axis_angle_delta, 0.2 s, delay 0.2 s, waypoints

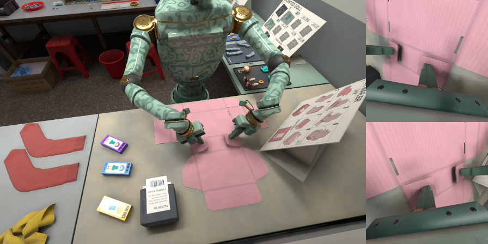R 616 -57 29, 0 51 -86, -1 86 51, 0. L 614 87 29, 0 -51 -86, 1 86 -51, 0. Base. Camera 989 -172 681, -60 6 -79, 15 99 -3

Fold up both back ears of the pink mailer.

right position: -0.1 0.1 -0.5; rotation: 0.48 -0.30 -0.82 0.1
left position: 0.1 -0.1 -0.4; rotation: 0.79 -0.52 0.31 0.3
base: 0.0 0.1 0.0
